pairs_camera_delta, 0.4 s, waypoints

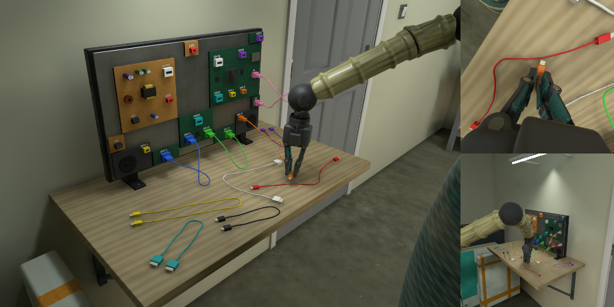R 201 48 1142, -6 93 37, -94 -18 30, 12. Camera 589, 1 -89 -45

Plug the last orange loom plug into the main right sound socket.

position x=-18 y=-79 z=+6 rotation rx=+1.2 ry=+26.4 rz=+12.9 grip=-12
